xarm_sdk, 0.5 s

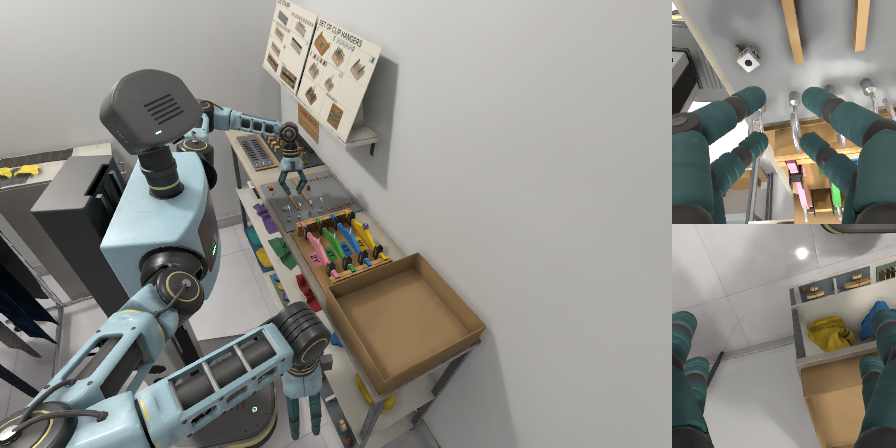R 290 -375 215, 0 0 -100, 0 100 0, 112, tips 19 -66 131, 19 66 131, -19 66 131, -19 -66 131. L 360 418 102, 1 -29 -96, 100 4 0, 23, tips 19 19 131, 19 -20 131, -19 -19 131, -19 20 131. Base. Camera 260 -618 874, 20 71 -67, 98 -20 7
right.set_servo_cartesian([289.9, -374.7, 214.7, 179.9, -0.1, -179.9])
right.set_gripper_position(850)
right.move_thumb(18.6, -65.8, 131.2)
right.move_index(18.6, 65.7, 131.2)
right.move_middle(-18.6, 65.7, 131.2)
right.move_ring(-18.6, -65.7, 131.2)
left.set_servo_cartesian([360.1, 418.5, 101.8, 179.8, 17.0, 92.2])
left.set_gripper_position(174)
left.move_thumb(18.5, 19.4, 130.8)
left.move_index(18.6, -19.8, 130.9)
left.move_middle(-18.6, -19.5, 130.9)
left.move_ring(-18.6, 20.0, 130.7)
base.move(0.0, 0.0, 0.0)

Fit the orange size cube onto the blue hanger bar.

right.set_servo_cartesian([289.8, -374.8, 214.7, 180.0, -0.1, -179.9])
left.set_servo_cartesian([292.3, 526.3, 77.7, 180.3, 17.0, 86.7])
left.set_gripper_position(176)
left.move_thumb(18.5, 19.2, 131.1)
left.move_index(18.6, -20.0, 130.7)
left.move_middle(-18.6, -19.8, 131.0)
left.move_ring(-18.6, 20.1, 130.6)
base.move(-0.1, 0.2, 0.0)
